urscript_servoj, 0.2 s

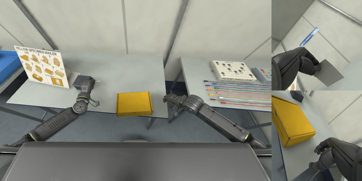R joints -5 56 -26 130 30 -57 23, 380 -208 904, 0 -2 -100, 89 46 -1, 33, tips 12 15 105, 18 60 105, 4 62 106, -11 64 103, -23 64 92. L joints -7 55 -30 114 107 40 -62, 507 281 985, 84 -3 -54, -54 2 -84, 0, tips 12 -35 103, 15 -42 105, 3 -45 104, -10 -39 101, -23 -40 92. Torso joints 820. Base. Head 0 57. Camera 122 0 1476, 54 0 -84, 0 -100 0
servoj([-0.0810, 0.9800, -0.4607, 2.2709, 0.5309, -0.9963, 0.3990]) # right
rq_move(151) # right
set_thumb([0.012, 0.015, 0.105]) # right
set_index([0.018, 0.060, 0.105]) # right
set_middle([0.004, 0.062, 0.106]) # right
set_ring([-0.011, 0.064, 0.103]) # right
set_little([-0.023, 0.064, 0.092]) # right
servoj([-0.1136, 0.9671, -0.5291, 1.9825, 1.8672, 0.6945, -1.0798]) # left
rq_move(255) # left
set_thumb([0.012, -0.035, 0.103]) # left
set_index([0.015, -0.042, 0.105]) # left
set_middle([0.003, -0.045, 0.104]) # left
set_ring([-0.010, -0.039, 0.101]) # left
set_little([-0.023, -0.040, 0.092]) # left
set_torso([0.820])
set_base([0.000, 0.000, 0.0000])
set_head([0.0049, 1.0030])

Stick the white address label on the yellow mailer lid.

servoj([0.1894, 0.9007, -0.5960, 2.1735, 0.7516, -1.0784, 0.1461]) # right
rq_move(166) # right
set_thumb([0.012, 0.019, 0.105]) # right
set_index([0.018, 0.059, 0.105]) # right
set_middle([0.004, 0.058, 0.106]) # right
set_ring([-0.011, 0.059, 0.102]) # right
set_little([-0.023, 0.061, 0.092]) # right
servoj([-0.1011, 0.8162, -0.6186, 2.0732, 1.9015, 0.7872, -1.3250]) # left
set_thumb([0.015, -0.048, 0.098]) # left
set_index([0.016, -0.030, 0.099]) # left
set_middle([0.004, -0.041, 0.103]) # left
set_ring([-0.010, -0.040, 0.101]) # left
set_little([-0.023, -0.041, 0.092]) # left
set_base([0.000, 0.000, 0.0002])
